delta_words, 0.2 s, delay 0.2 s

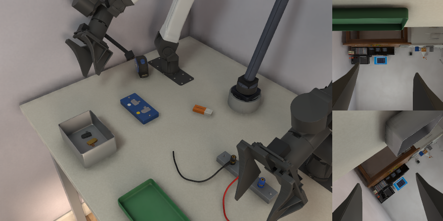R -226 527 772, -33 49 -81, 68 -47 -56, 75. L 167 523 312, -71 43 -56, 53 -19 -83, 75. Camera 643, 0 66 75, 100 0 0

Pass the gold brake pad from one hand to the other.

R right 1 down 1 near 3 tipaway 1 cw 1 tipright 1 close 51 L left 2 away 2 cw 1 close 27
